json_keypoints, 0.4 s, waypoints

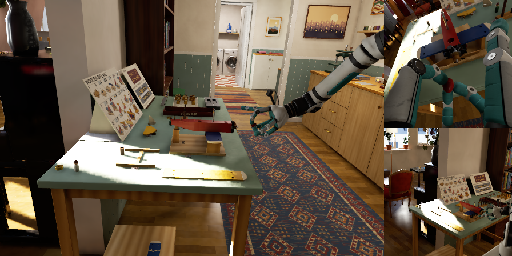R 571 -540 108, 90 -2 -43, -42 -27 -86, 14, tips 0 -14 132, 98 -31 141, 9 12 132, -9 12 132, -94 -30 143. Base. Camera 842 479 455, -3 -94 -34, -100 1 4
{"arm": {"points": [462.7, -537.5, 160.2, 577.9, -535.0, 122.7, 563.6, -544.3, 93.5], "thumb": [0.0, -14.5, 132.3], "index": [98.3, -31.5, 141.1], "middle": [9.0, 12.3, 132.4], "ring": [-9.1, 11.9, 132.1], "little": [-93.6, -29.9, 143.2]}, "base": [0.0, 0.0, 0.000]}

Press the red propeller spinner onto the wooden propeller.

{"arm": {"points": [477.2, -560.1, 92.2, 597.2, -560.2, 102.2, 597.1, -565.5, 82.9], "thumb": [0.0, -11.6, 130.1], "index": [102.3, -32.7, 138.1], "middle": [7.3, 10.7, 130.1], "ring": [-7.1, 9.3, 130.2], "little": [-93.5, -29.9, 143.2]}}
